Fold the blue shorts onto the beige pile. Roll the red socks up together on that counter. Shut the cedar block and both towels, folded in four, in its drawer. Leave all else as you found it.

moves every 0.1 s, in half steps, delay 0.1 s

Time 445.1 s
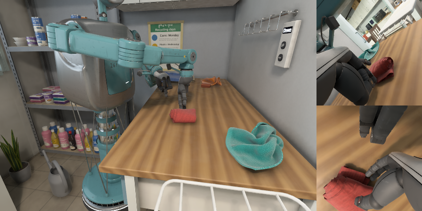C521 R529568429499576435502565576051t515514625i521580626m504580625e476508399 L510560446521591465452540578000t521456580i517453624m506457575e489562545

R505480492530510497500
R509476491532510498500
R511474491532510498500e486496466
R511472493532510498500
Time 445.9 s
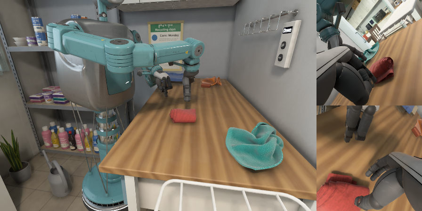C521 R532559426497597475519525595051t515514625i521580626m504580625e469510384 L510560446521591465452540578000t521456580i517453624m506457575e489562545

R505486476527520493500
R505488470525522493500
R504488466525522491500
R504490466525520491500
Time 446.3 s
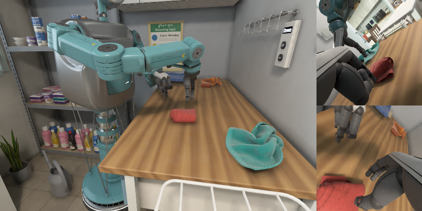C521 R534556421500600495535505594051t515514625i521580626m504580625e462514377 L510560446521591465452540578000t521456580i517453624m506457575e489562545

R503492470521516494500
R500496478515510496500
R501498488508506497500
hold
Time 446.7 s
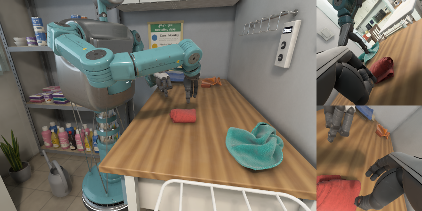C521 R534555417504600506543493590051t515514625i521580626m504580625e457517373 L510560446521591466452540578000t521456580i517453624m506457575e489562545

R500500500
hold
Li500499500
Lt500500508i499491503m500500504
Lt498509530i499472505m499498520
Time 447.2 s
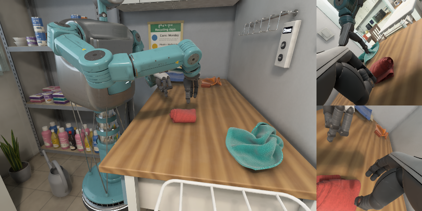C521 R534555417504600507543492590051t515514625i521580626m504580625e457517372 L510560446521591466452540578000t521456581i517451625m506457575e489562545

Lt496533543i500456503m498478542
Lt495551535i503458499m498445545
Lt496546516i505467495m499446530
Lt498530501m500461510
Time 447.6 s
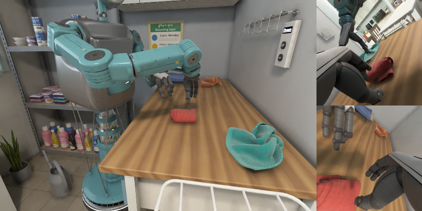C521 R534555417504600507543492590051t515514625i521580626m504580625e457517372 L510560446521591466452540578075t516499626i519406627m504414625e489562545

Lt499513497m500480500
hold
hold
Lt500501500
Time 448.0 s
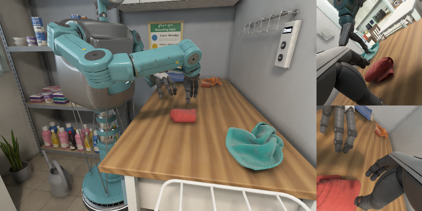C521 R534555417504600507543492590051t515514625i521580626m504580625e457517372 L510560446521591466452540578096t515512623i521398626m504394625e489562545

hold
R500500498t500501500i500499500 L502498500t500492502i501500500m500503500
R501496488500506500500m500499500 L514492504500498500500t500486502i500506500m500508500
R505492472502514498500 L527482509502496500500t500488501i500509500m500512500
R509486457504522496500 L543472513504494502500t500489500i500508499m500512500
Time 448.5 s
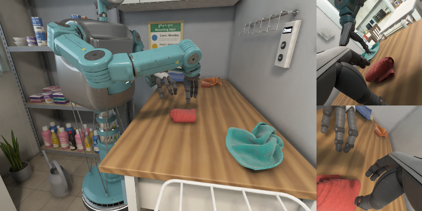C521 R534554415504600506546492589049t515515625i521579626m504580625e456517371 L512559447521592466451540577087t515503625i521403626m504399625e491561545

R508484447506528497500 L557466514504490502500t500491499i500508499m500512500
R510484445506532497500 L561468513504490502500t500489500i500510500m500512500
R512486447506532497500e473492475 L561472511504490502500t500490500i500512500m500512500
R513490453505532494500 L564478507504490502500t500495500i500505500m500505500
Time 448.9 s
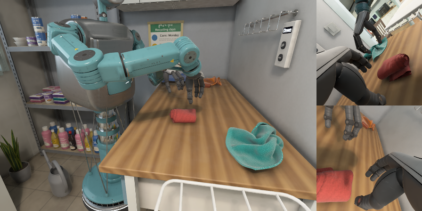C521 R537551404508599510563487577049t515515625i521579626m504579625e450516366 L523553449522593470446537575062t515491624i521414626m504414625e499557543

R513494457505532494500 L564486501504490502500t500497500i500504500m500505500
R514496461505532494500 L561492495504490502500i500502500m500501500
R516498468505532492500 L561496491504488500500t501488499i500510499m500505499
R516500470505532492500 L562500489502488500500t500499500i500502500m500501500e522484482
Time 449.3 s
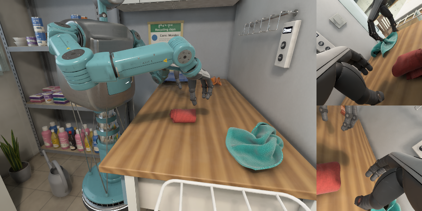C521 R540550395515598510579482559049t515515625i521579626m504579625e445516363 L537550450522594474439534572052t515487624i521420626m504420625e504554539

R515502472503532492500 L564502489502488500500t501487498i500508499m500506499
R517502472503532492500 L564502489502488500500t499504500i500496500m500499500
R517504476503530490500 L564504487500488500500m500499500
R517506478503532492500 L566506487500488502500
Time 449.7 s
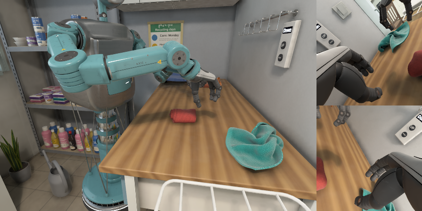C521 R544550389523597509589476539049t515515625i521579626m504579625e442518361 L550550447523595477433533567041t515479624i521425625m504423625e509550534

R518506482503532492500 L564508487502490502500
R515504488503526494500 L551508490502492500500
R511504493503518494500 L537508494500494500500
R506502497 L519504496500496500500
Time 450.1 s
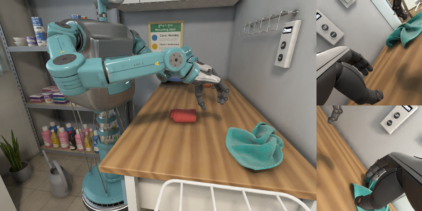C521 R548551386529596506594470519049t515515625i521579626m504579625e441520362 L563552445524595480428531562048t515484624i521421625m504421625e511548530

hold
L500500500
hold
B500499500
B502494501
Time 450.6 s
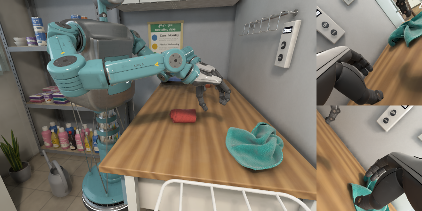C521 R548551386530595506594469517049t515515625i521579626m504579625e441520362 L564552445524595480427531561048t515484624i521421625m504421625e511548530

B505483503
B509471505
B512460507
B515451509
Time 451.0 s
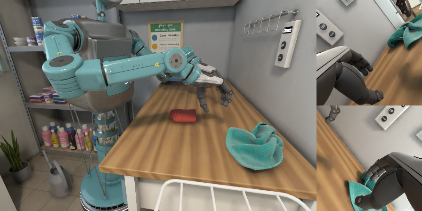C521 R548551378530595506593469518049t515515625i521579626m504579625e441520350 L563552437524595480427531560048t515484624i521421625m504421625e509548519

B517445510
B518442510
B518442510
B518444510
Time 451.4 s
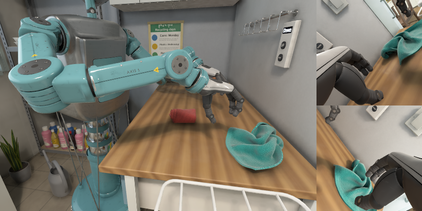C521 R547551356530595507593469521049t515515625i521579626m504579625e442520324 L561552416525595481425531558048t515484624i521421625m504421625e504548495

B516448509
B514455508
B511464507
B508474505
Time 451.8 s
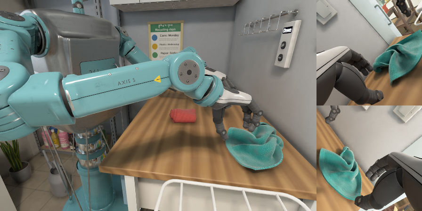C521 R548551334530595508592469524049t515515625i521579626m504579625e443520303 L559552395525595482423531556048t515484624i521421625m504421625e501548476

B504486503
R500498504
hold
hold
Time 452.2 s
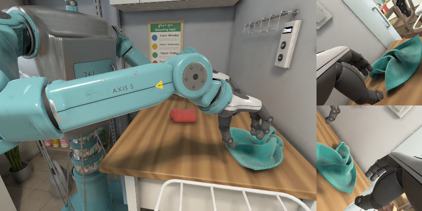C521 R548551332530595508592469524049t515515625i521579626m504579625e443520300 L559552393525595482423531555048t515484624i521421625m504421625e500548473

hold
hold
hold
hold
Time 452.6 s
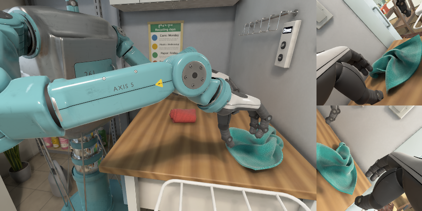C521 R548551332530595508592469524049t515515625i521579626m504579625e443520300 L559552393525595482423531555048t515484624i521421625m504421625e500548473

R510514503500500502500t500505500i500495500m500495500 L505512494t500495500i500505500m500505500
R519532508499502506500t500510500i500489500m500490500 L510528487498502498500m500510500
R529548513497502510500t500505500i500497500m500498500 L514542481496504496500t500495500m500505500
R534558516497502512500t501516497i500490498m500495499 L516550480494504495500t500496500i500504500m500505500
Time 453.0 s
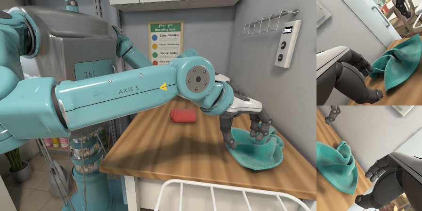C521 R550555333527596507593472523037t515521625i521572626m504573625e447521304 L560556391526595481423532556039t515481624i521425625m504427625e499549472

R534558516497504512500t500502500i500497500m500497500 L514550479495504493500t500496500i500504500
R531554514497504512500t500506499i500494499m500497500 L514548481495504493500i500504500
R523546509497504512500t501515495i499488497m500493498 L512542487496504496500t500497500i500502500
R517538506497502510500t500499500i500501500m499500500 L509538491496504496500t501487497i500508498m500505499
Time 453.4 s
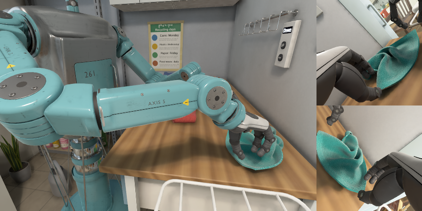C521 R557568336518598505596481522026t515528624i521567625m504570625e456523313 L564566386529593477427537557032t515477624i521430625m504430625e496552471

R512532503497502506500t500507498i500496499m500497499 L505532494t500498500i500501500m500501500
R506530503t499490503i500507502m500501501 L502528496t501490498i500506499m500504499
R504526500i500504501 L502524496t500506502i500497502m500498501
R504522500 L502522496t500505501i500498501
